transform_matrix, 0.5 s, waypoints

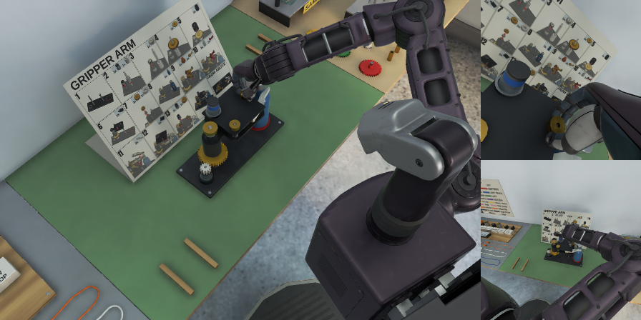R 541 -48 177, 0 0 -100, 99 12 0, 19, tips 13 23 104, 20 55 106, 5 55 105, -8 33 49, -18 34 44. Base. Camera -76 314 1022, 46 -26 -85, -49 -87 0
matrix: -0.121 0.993 -0.004 0.541 0.993 0.121 0.002 -0.048 0.003 -0.004 -1.000 0.177; gripper: 0.019; thumb: 0.013 0.023 0.104; index: 0.020 0.055 0.106; middle: 0.005 0.055 0.105; ring: -0.008 0.033 0.049; little: -0.018 0.034 0.044
base: 0.000 0.000 0.000

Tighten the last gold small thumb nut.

matrix: 0.707 0.707 -0.007 0.541 0.707 -0.707 -0.004 -0.048 -0.008 -0.002 -1.000 0.177; gripper: 0.004; thumb: 0.015 0.038 0.100; index: 0.019 0.047 0.103; middle: 0.005 0.049 0.103; ring: -0.008 0.035 0.048; little: -0.018 0.035 0.043
